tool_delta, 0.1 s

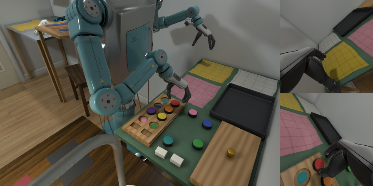R 171 490 610, 0 100 0, 95 0 -30, 51, tips 15 14 125, 21 80 126, 4 80 125. L 408 408 1052, 0 100 0, -84 0 54, 96, tips 15 12 123, 21 -106 124, 4 -106 125. Base. Camera 552, 0 60 80, 100 1 0

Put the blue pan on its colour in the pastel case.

R489521483500500491501t500500500i500501500m500500500 L500500500
